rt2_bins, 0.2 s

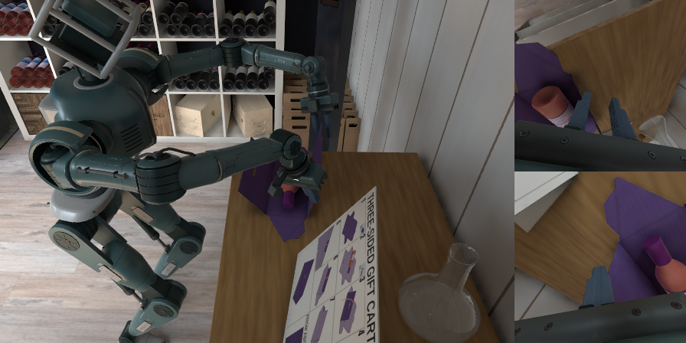R 624 -97 100, 38 17 -91, -86 44 -28, 0. L 639 186 110, 23 -41 -88, 85 -36 39, 30. Base. Camera 608 -882 834, -13 76 -64, 99 16 -1

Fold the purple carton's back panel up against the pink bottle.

0 126 123 134 123 131 138 225 120 132 131 128 125 124 185 128 128 128
